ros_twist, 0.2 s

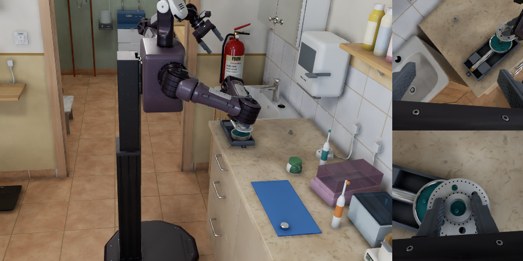R 461 36 113, 56 21 -80, 36 -93 0, 37. L 338 272 447, 64 -22 -73, -64 -68 -36, 110. Base. Camera -139 -1762 997, 17 88 -45, 98 -17 5

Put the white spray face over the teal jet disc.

right_twist: {linear: {x: -0.002, y: 0.134, z: -0.028}, angular: {x: 0.00, y: -0.02, z: 0.18}}
right_gripper: {position: 0.027}
left_twist: {linear: {x: 0.000, y: 0.000, z: 0.000}, angular: {x: 0.00, y: 0.00, z: 0.00}}
left_gripper: {position: 0.110}
cmd_vel: {linear: {x: 0.000, y: 0.000}, angular: {z: 0.00}}
